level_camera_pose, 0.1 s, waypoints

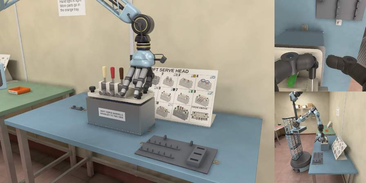R 23 260 977, -1 100 0, -50 0 -87, 19, tips 0 -22 158, 30 123 158, 0 19 161, -30 124 158. Base. Camera 486, -1 26 96, 100 3 0
R506565494499600500450500413019t500500500i500500500m500500500r500500500 B500500500

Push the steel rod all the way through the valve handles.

R505567493500600500450500413019 B500500499
